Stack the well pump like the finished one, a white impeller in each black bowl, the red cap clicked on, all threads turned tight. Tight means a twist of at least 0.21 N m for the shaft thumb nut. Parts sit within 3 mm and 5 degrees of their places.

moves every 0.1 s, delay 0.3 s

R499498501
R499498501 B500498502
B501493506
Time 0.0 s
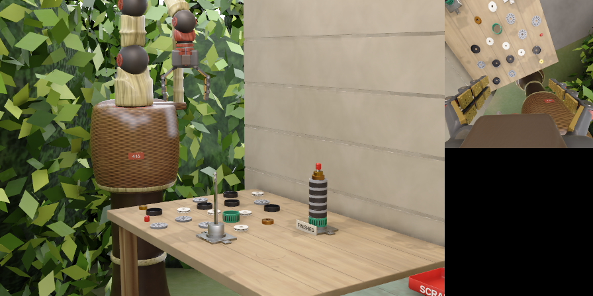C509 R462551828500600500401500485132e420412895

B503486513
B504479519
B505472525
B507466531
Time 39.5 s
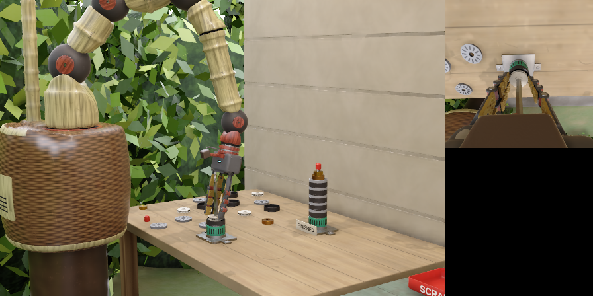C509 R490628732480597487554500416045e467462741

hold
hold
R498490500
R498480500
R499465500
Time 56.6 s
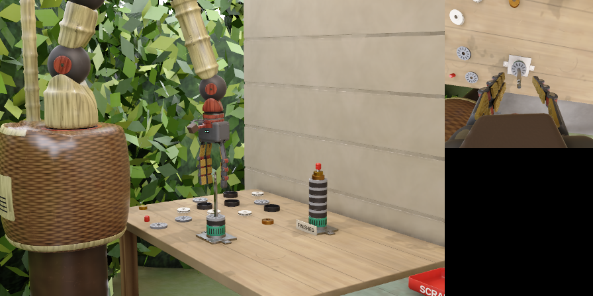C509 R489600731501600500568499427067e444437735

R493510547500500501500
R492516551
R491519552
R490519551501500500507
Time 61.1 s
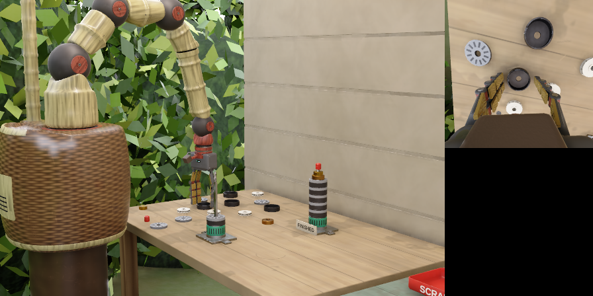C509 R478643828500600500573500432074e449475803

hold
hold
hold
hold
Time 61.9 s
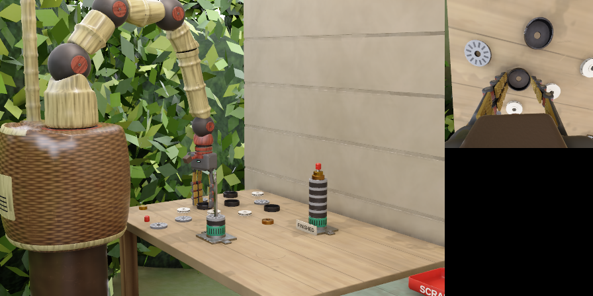C509 R478643828500600500573500432056e449475804

R500479493
R502467481
R503462468
R505461459
R505464454
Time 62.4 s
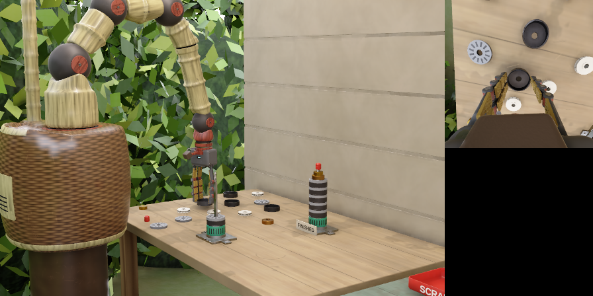C509 R479637827501600500573500432056e448472802

R505466451
R506468451
R506469451
R506468451
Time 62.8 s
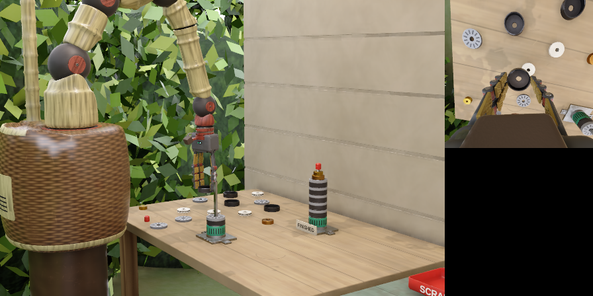C509 R480621809501600501573500432056e447457789

R505468450
R505468450
R506469450
R506469450
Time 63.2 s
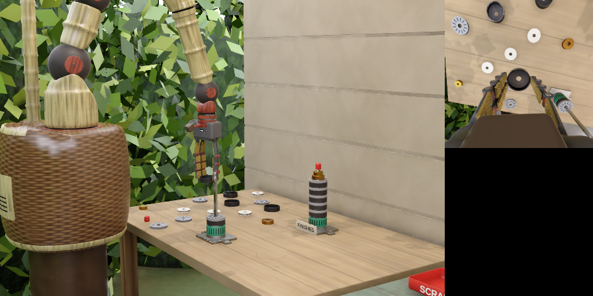C509 R483608788501600501573500432056e444444773

R506472449
R506475448
R507479446
R507483446
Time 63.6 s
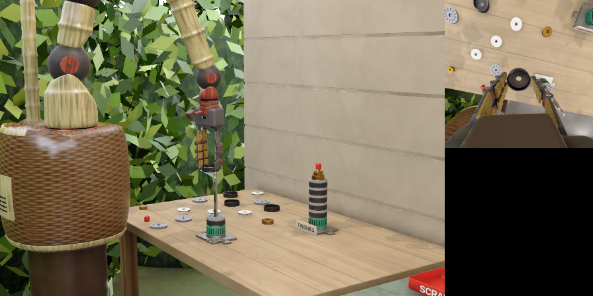C509 R485595767501600501573500432056e439434757

R505489448
R505493454
R504496466
R502498479499500500500
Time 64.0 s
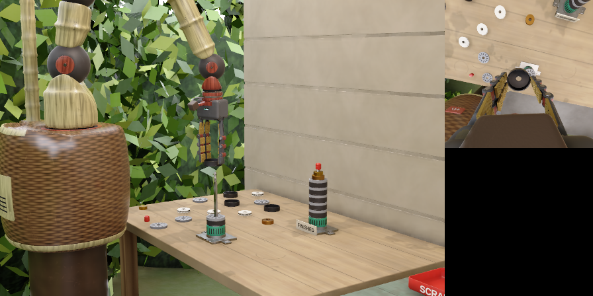C509 R488587744501600501573500432056e434429744

R500499491
hold
hold
R499498500
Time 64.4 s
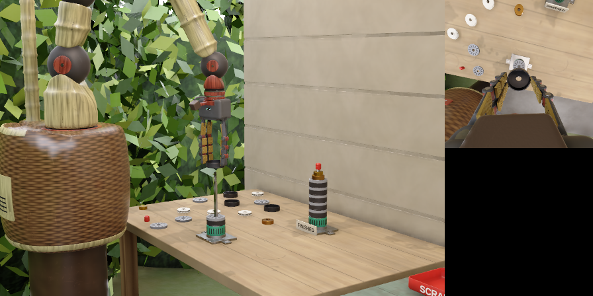C509 R490586731500600501573500432056e434428737

hold
R499498500
R498498501
hold
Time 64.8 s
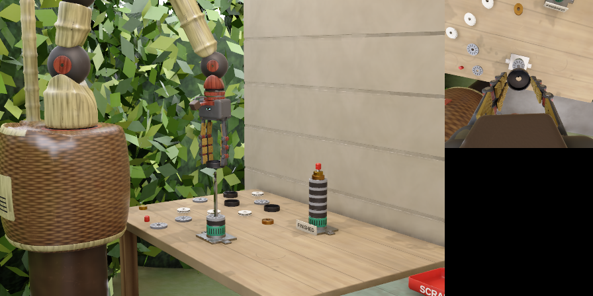C509 R490586731500600500573500432056e434428736

hold
hold
hold
R498504500
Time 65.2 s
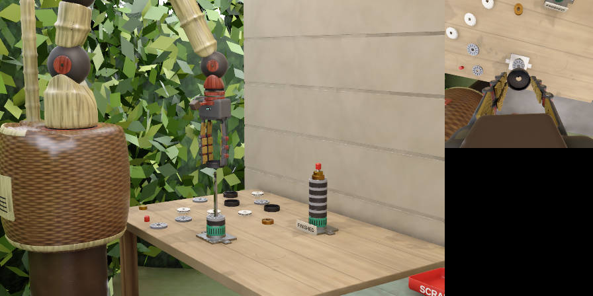C509 R490586731500600500573500432056e434428736

R498509500
R498513500
R498515500
R498518500
R498518500
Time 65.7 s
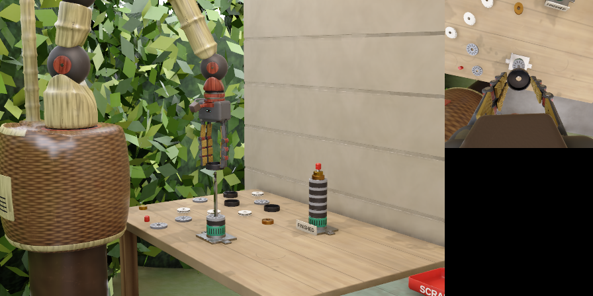C509 R489589731500600500573500432056e436430736

R498516501
R498515501
R498522500
R498529500
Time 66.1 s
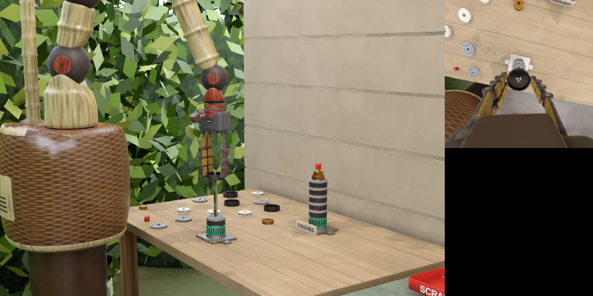C509 R490597731500600500573500432056e441435736

R498535500
R499535500
R499532500
R498528500
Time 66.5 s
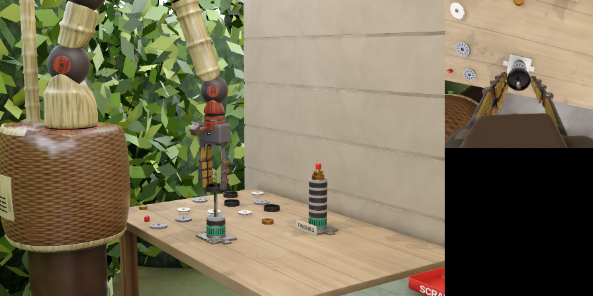C509 R489607731500600500573500432056e448442735

R498519501
R498511501500500500511
hold
R498500500
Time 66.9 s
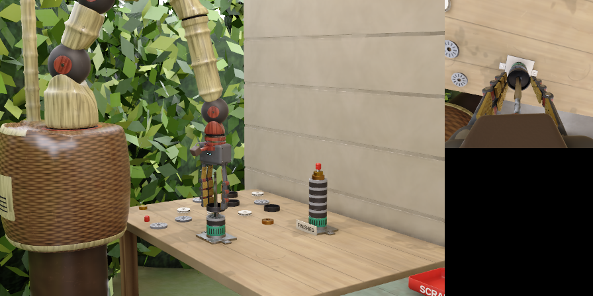C509 R490622731500600500573500432056e457453734

hold
hold
hold
hold
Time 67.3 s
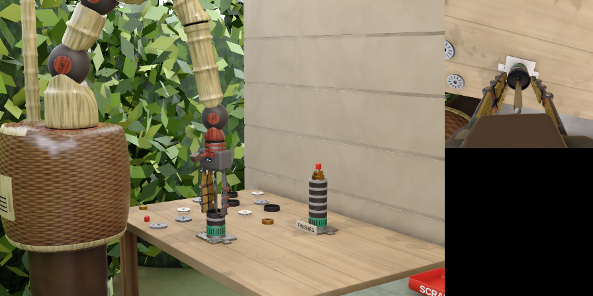C509 R489625731500600500573500432057e459456734

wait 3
R498498501
hold
hold
R498499500
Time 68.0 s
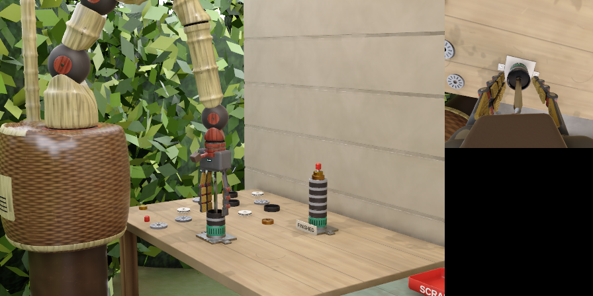C509 R489625731500600500573500432067e459456734

hold
R498497500
R499489500
R499479501
R499463501
R499450500
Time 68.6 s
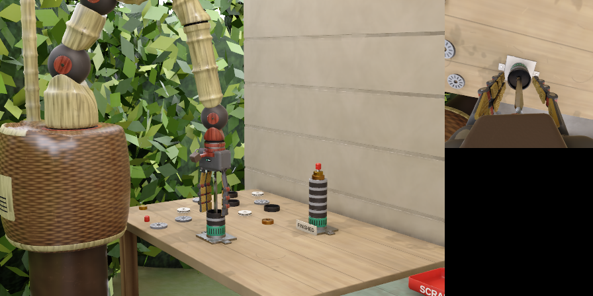C509 R489625731500600500573500432067e458456734

R500442500
R499444502
R499453508
R498467517
